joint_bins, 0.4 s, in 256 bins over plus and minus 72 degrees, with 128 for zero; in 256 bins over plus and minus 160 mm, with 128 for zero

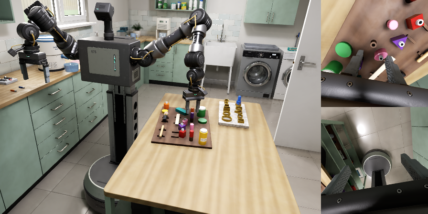R joints 132 -1 -127 67 -75 53 151, 585 -94 324, 0 0 -100, 0 -100 0, 110. L joints 6 130 -50 128 -36 11 -33, 218 587 116, -1 1 -100, 56 -83 -1, 49. Torso joints 728. Base. Camera 1441 753 665, -88 -25 -40, -29 96 3

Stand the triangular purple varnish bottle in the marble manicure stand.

128 129 129 129 128 127 128 255 109 117 155 127 121 121 144 112 128 128 128 128
